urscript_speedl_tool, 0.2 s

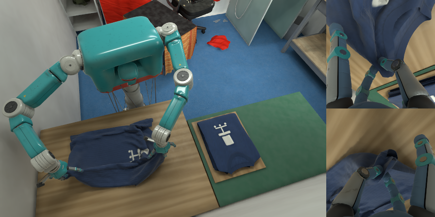R -493 980 183, 0 100 -6, -22 6 97, 0, tips 0 -4 123, 75 0 122, 0 9 124, -75 0 122. L -3 986 303, 2 100 -5, -42 6 91, 0, tips 0 3 123, 81 0 120, 0 -11 123, -75 0 122. Base. Camera 1132, 0 86 50, 100 0 0

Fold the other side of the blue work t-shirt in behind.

speedl(in_tool([-0.009, -0.021, -0.075, 0.21, 0.01, -0.04]), a=5) # right
rq_move(255) # right
set_thumb([0.000, 0.000, 0.000]) # right
set_index([0.000, 0.000, 0.000]) # right
set_middle([0.000, 0.000, 0.000]) # right
set_ring([0.000, 0.000, 0.000]) # right
speedl(in_tool([-0.060, -0.012, -0.056, 0.14, -0.01, 0.10]), a=5) # left
rq_move(255) # left
set_thumb([0.000, 0.000, 0.000]) # left
set_index([0.000, 0.000, 0.000]) # left
set_middle([0.000, 0.000, 0.000]) # left
set_ring([0.000, 0.000, 0.000]) # left
set_base([0.000, 0.000, 0.00])
